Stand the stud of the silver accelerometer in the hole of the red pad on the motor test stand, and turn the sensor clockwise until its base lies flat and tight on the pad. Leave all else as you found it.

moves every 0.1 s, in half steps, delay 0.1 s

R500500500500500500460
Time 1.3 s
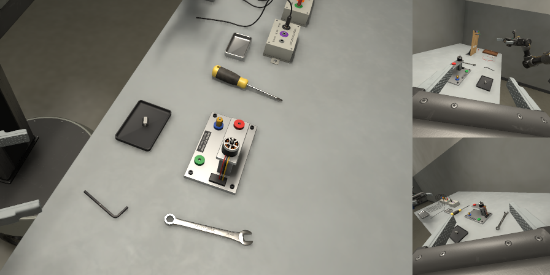C553 R453617322592507538538502407110e352660307 L506622458491507401400504509110e470653556

R508502500506500506460
R522504499513498517460
R538508502524496531500
R552514511534496544460
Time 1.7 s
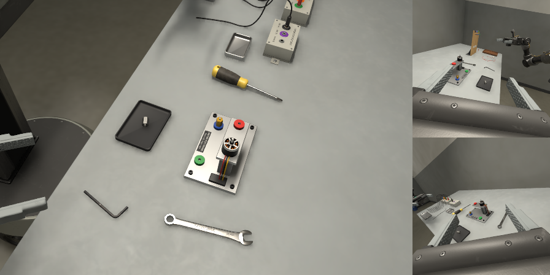C553 R456617322591512539538510408089e353657306 L505622458491507401400504509110e470653556

R557520523539498552460
R556526535539500556470
R544526536534504548500
R528522530522504535500
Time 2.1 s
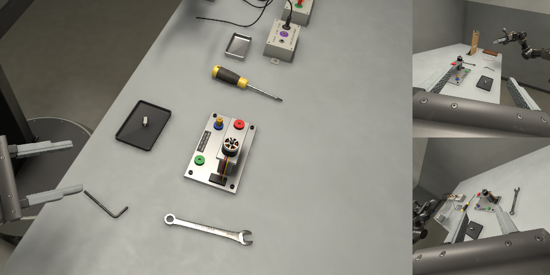C553 R468622328582534546527549417040e360634294 L506622458491507401400504509110e470653556

R519516525517504525500e505434484
R515514523513504521500e501428486
R517514527513504521500e507430488
R517516527515504523500e516452493 L500500502
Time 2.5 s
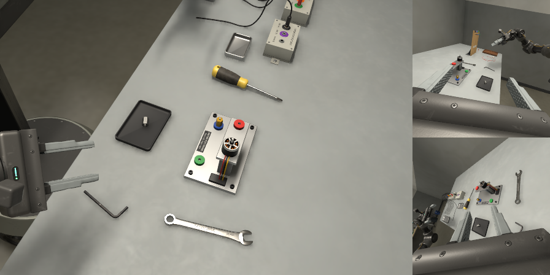C553 R471625332578541548517559421040e360623292 L505622457491507401400504509110e470653556

R516518531517506525500
R518524535516506529500
R520526541516506531500
R523530549518510537500
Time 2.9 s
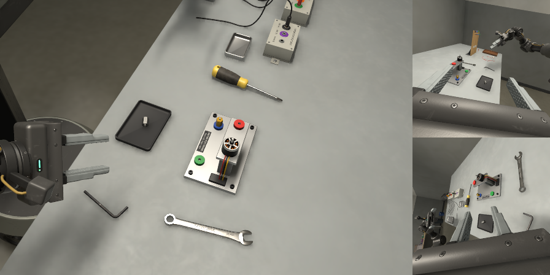C553 R475629338571549550502570428040e369621291 L505622458491507401400504509110e470653556

R524540567522516547500e611514514
R526548581523520557500e615490516
R525552587523522561500e611474520
R521554587521524561500e607466526
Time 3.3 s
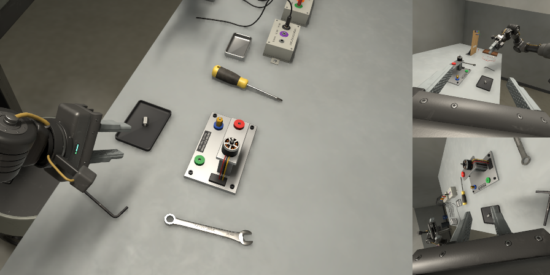C553 R480638352557564551470575441040e389624293 L506622458491507401400504509110e470653556

R517556587517528561500e602464531
R514556585513530561500e600460537
R510556581511532561500e596456541
R506556574509534559500e586458543
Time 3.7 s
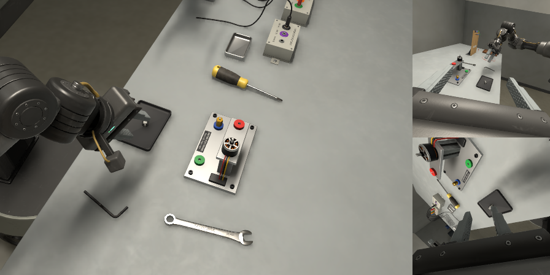C553 R483649369537578550431559459040e410617299 L506622458491507401400504509110e470653556

R504556568505536558500e582456548
R501552560503536558500e575452550
R499550552499538558500e573452556
R496544540495536552500e561456553
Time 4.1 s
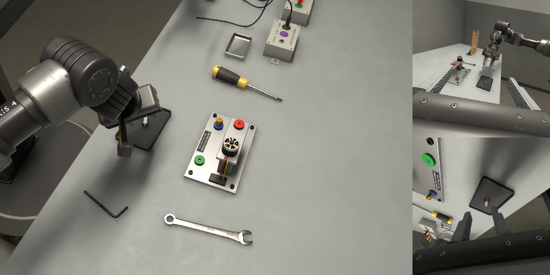C553 R484660383515587546405526481040e427608309 L506622458491507401400504509110e470653556

R495534528494530542500e548464545
R495524512497520528500e527476527
hold
R498502500
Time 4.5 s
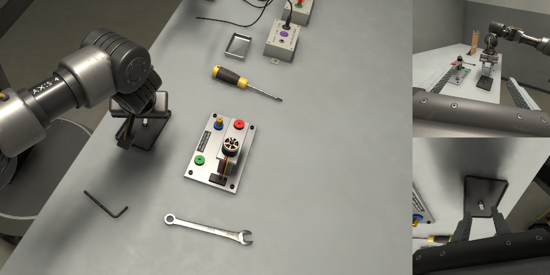C553 R483666387500591542400500499040e437601318 L506622458491507401400504509110e470653556

R498500500500500500500
hold
R500500502500500500487
R502512506
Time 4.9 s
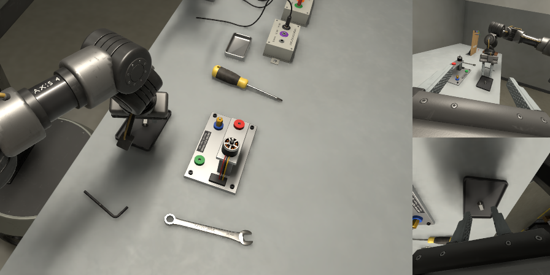C553 R483666387500591542400500499040e437601318 L506622458491507401400504509110e470653556

R501526510
R503536516498500500500
R503538518
R501534518
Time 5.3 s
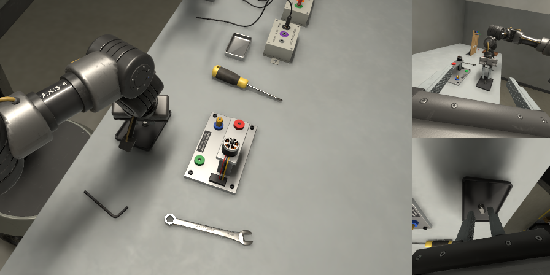C553 R484672390499591542400500499027e438603319 L506622458491507401400504509110e470653556

R499526512
R500514506
hold
hold
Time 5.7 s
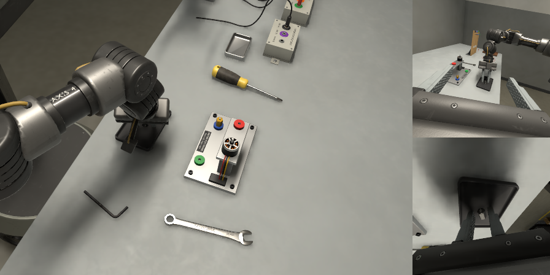C553 R484676392500591542400500499027e440607321 L506622458491507401400504509110e470653556

R500500500500500500481
hold
hold
hold
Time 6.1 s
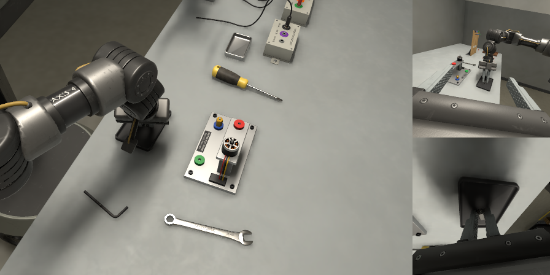C553 R484676392500591542400500499015e440607321 L506622458491507401400504509110e470653556

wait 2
R502474500
R506450498498498498500
R514432493491488487500e502436508
R521434489481476477500e503416516
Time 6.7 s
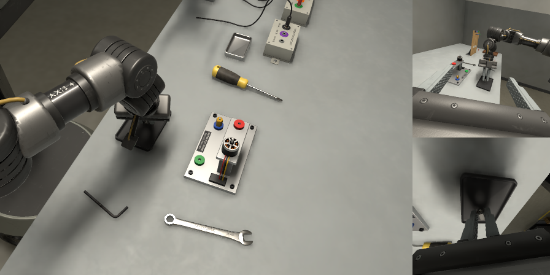C553 R485672392500591541400501499015e440604321 L506622458491507401400504509110e470653556

R533436486474466467500e505414522
R537446482470464462500e505430524
R543452480468462462500
R547458478470462462500
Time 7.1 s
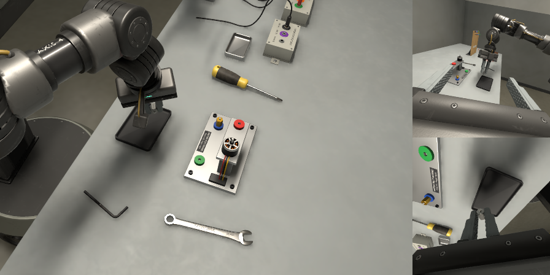C553 R490659389512595528404519477015e441589325 L506622458491507401400504509110e470653556

R553462479470462460500
R557468479470462460500
R559472481468462460500
R561474479468464460500
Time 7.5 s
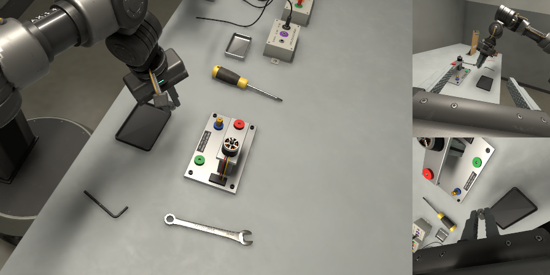C553 R500652385532594514422534448015e441581328 L506622458491507401400504509110e470653556

R561480481470464460500
R561482481470462460500
R561488483470462460500
R559490485470462462500
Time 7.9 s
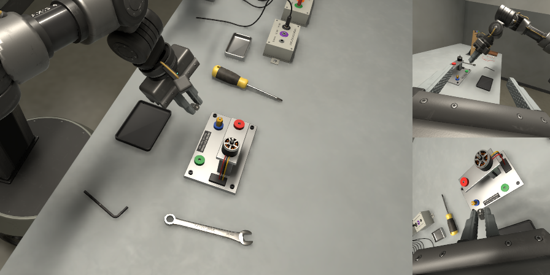C553 R513647381553584506449538423015e441580328 L506622458491507401400504509110e470653556

R559494487470462460500
R557496489472462460500
R551502491472462460500
R548504493470462460500
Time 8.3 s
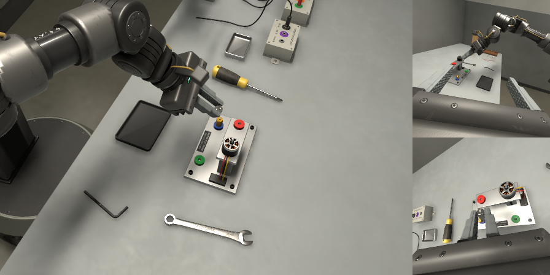C553 R526646378574567507485527405015e439587323 L506622458491507401400504509110e470653556

R542508498472462460500
R538510502472464460500
R528508501478470467500
R518506501483476475500
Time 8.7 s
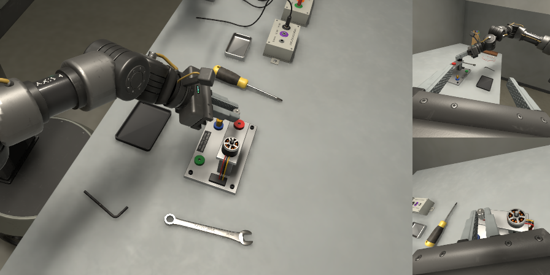C553 R534647378585550515511510401015e437595319 L506622458491507401400504509110e470653556

R508504500491486485500
hold
hold
hold
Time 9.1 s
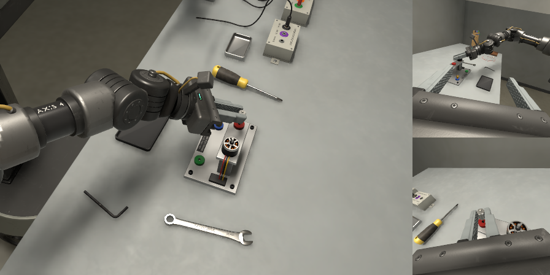C553 R536648378589541520522499403015e435601316 L506622458491507401400504509110e470653556

hold
R500502500
R500506504
R502510504
R502512504
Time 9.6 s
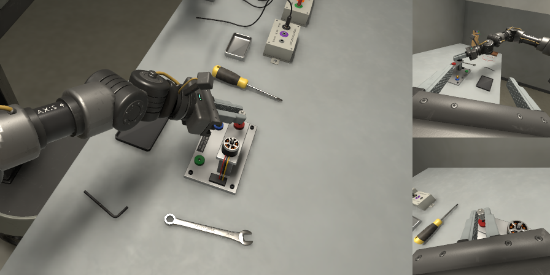C553 R536648378589542520522500403015e435601316 L506622458491507401400504509110e470653556

R500510502
R500510502
R500508500
R500508500
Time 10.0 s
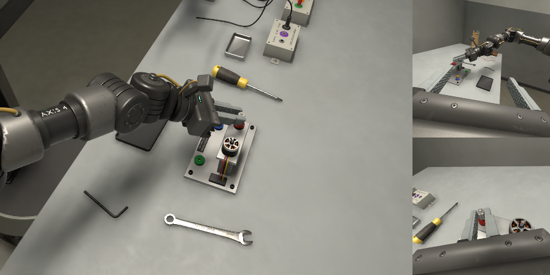C553 R536651379589541520522500403015e436603317 L506622458491507401400504509110e470653556

hold
R500504500
R500502500
R500504502
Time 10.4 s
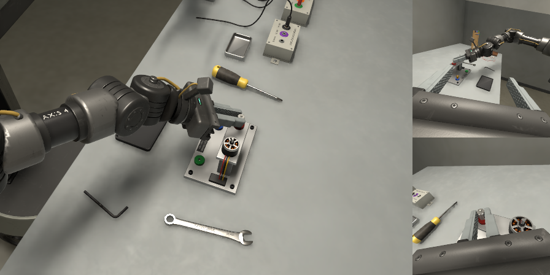C553 R536652379589541520522500403015e436603317 L506622458491507401400504509110e470653556

hold
R500500500
hold
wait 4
R500500502500510500500
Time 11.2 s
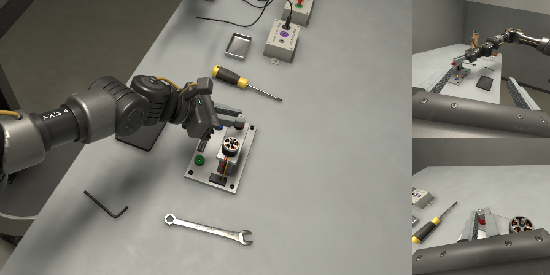C553 R536652379589541520522500403015e436604316 L506622458491507401400504509110e470653556

R500500502500520500500
R500502502500534502500
R500502502502542502500
R500504502502548500500
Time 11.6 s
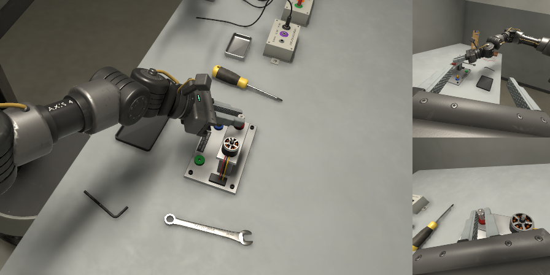C553 R536652379590542508510499400015e439603320 L506622458491507401400504509110e470653556

R500502502500546500515
R500502502500530500500
hold
hold
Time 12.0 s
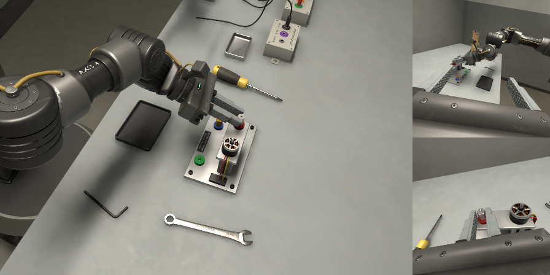C553 R537653379589542481479499402030e450605334 L506622458491507401400504509110e470653556

R498498498500498500500
R498498500492488504500
R500498502482476507500
R500498502471460510500
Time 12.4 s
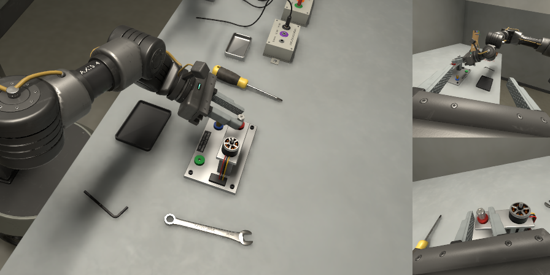C553 R536652379589542483482498402030e449604333 L506622458491507401401504509110e470653556

R500500500463448516500
R500500498457440518500
R500500500457440518500e473460475
R500500502455440518500
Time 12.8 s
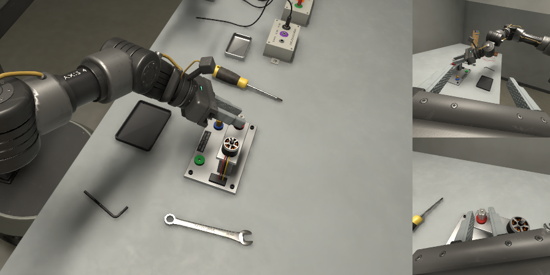C553 R536652379587549500515474405030e444597326 L505622458491507401400504509110e470653556

R500498502457440518500
R498500500457440518500
R498500500457440518500
R498502502457440518500
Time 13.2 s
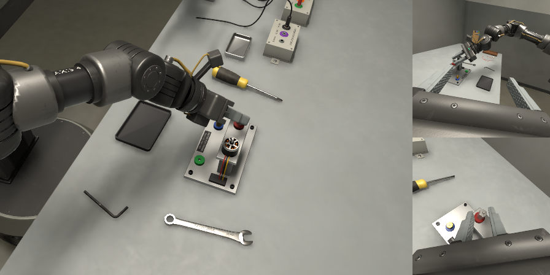C553 R536652379576562518555452431030e441590325 L506622458491507401400504509110e470653556

R500500502455440518500e518454541
R500500502455440520500
R500498500455440520500
R498500500457442518500
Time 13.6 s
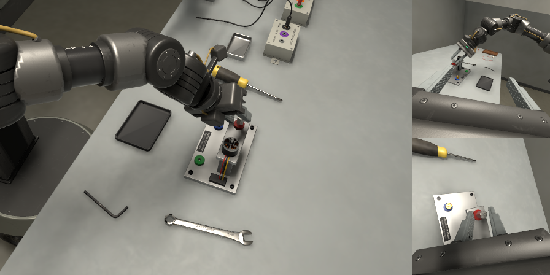C553 R536653380559577525581446476030e444581332 L506622458491507401400504509110e470653556

R498502500457442518500
R500502500455440518500
R500500500455440518500
R500500500455442518500
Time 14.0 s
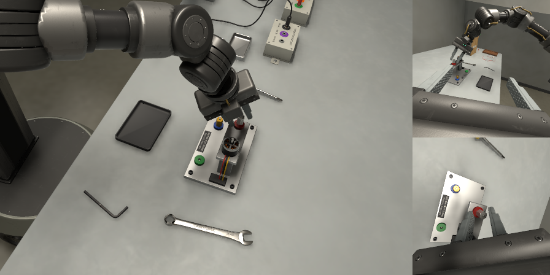C553 R536653379536591518585460533030e452573352 L506622458491507401400504509110e470653556

R500500500457444518500
R500500500463452514500
R500500500473464511479
R498500498486480505500
